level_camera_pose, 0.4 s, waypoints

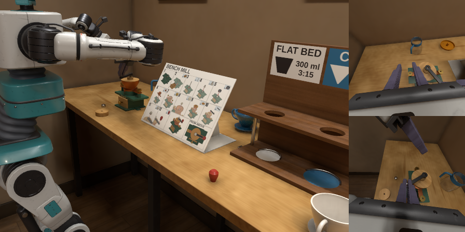R -256 291 1395, -35 71 62, 87 -1 50, 4. L -293 238 1534, 51 71 48, 69 0 -73, 38. Base. Camera 492, 1 34 94, 100 -3 0
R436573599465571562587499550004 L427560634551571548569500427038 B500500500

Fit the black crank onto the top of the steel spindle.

R436575599465571561587500550000
